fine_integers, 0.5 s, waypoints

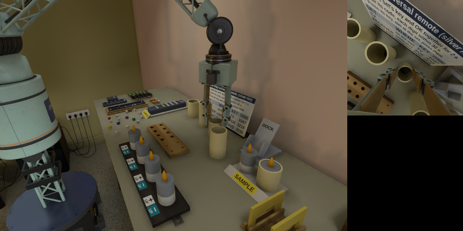R 773 -572 68, 0 0 -100, 47 -88 0, 57. Base. Camera 324 -1138 430, 38 82 -42, 89 -44 -6
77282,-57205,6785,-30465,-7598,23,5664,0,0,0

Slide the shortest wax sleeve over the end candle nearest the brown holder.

75687,-56865,8834,-30481,-7601,2,5468,-7,-1,0
